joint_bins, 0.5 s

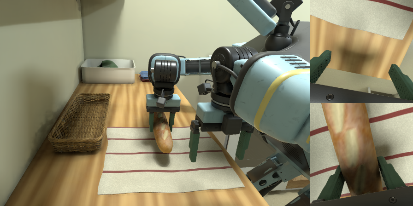R joints 115 22 -78 105 84 -101 -8, 472 -57 61, 0 -1 -100, 100 -1 0, 57. L joints 128 55 -76 131 104 -102 -11, 388 220 142, 0 0 -100, -100 -3 0, 104. Torso joints 303. Base. Camera 596 616 429, -13 -92 -37, -99 12 5

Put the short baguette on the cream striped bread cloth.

124 96 122 100 118 133 131 122 128 128 128 128 128 128 128 241 128 128 128 128
